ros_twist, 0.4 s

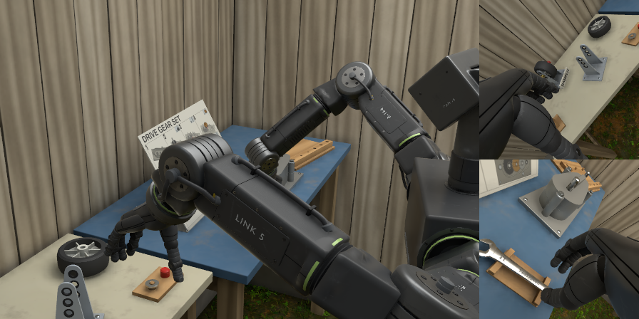R 480 -459 90, 4 0 -100, -11 -99 -1, 28, tips 13 19 105, 20 59 105, 5 60 105, -8 34 55, -18 33 49. L 512 319 353, 0 0 -100, -90 43 0, 81, tips 13 10 103, 18 -89 104, 3 -90 105, -11 -90 102, -24 -88 86. Base. Camera 260 967 782, 18 -91 -37, -98 -21 2

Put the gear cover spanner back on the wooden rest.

right_twist: {linear: {x: -0.055, y: 0.054, z: 0.072}, angular: {x: 0.00, y: 0.00, z: 0.00}}
right_gripper: {position: 0.028}
right_thumb: {thumb_x: 0.000, thumb_y: 0.000, thumb_z: 0.000}
right_index: {index_x: 0.000, index_y: 0.000, index_z: 0.000}
right_middle: {middle_x: 0.000, middle_y: 0.000, middle_z: 0.000}
right_ring: {ring_x: 0.000, ring_y: 0.000, ring_z: 0.000}
right_little: {little_x: 0.000, little_y: 0.000, little_z: 0.000}
left_twist: {linear: {x: -0.001, y: 0.000, z: 0.001}, angular: {x: 0.00, y: 0.00, z: 0.00}}
left_gripper: {position: 0.081}
left_thumb: {thumb_x: 0.000, thumb_y: 0.000, thumb_z: 0.000}
left_index: {index_x: 0.000, index_y: 0.000, index_z: 0.000}
left_middle: {middle_x: 0.000, middle_y: 0.000, middle_z: 0.000}
left_ring: {ring_x: 0.000, ring_y: 0.000, ring_z: 0.000}
left_little: {little_x: 0.000, little_y: 0.000, little_z: 0.000}
cmd_vel: {linear: {x: 0.000, y: 0.000}, angular: {z: 0.000}}
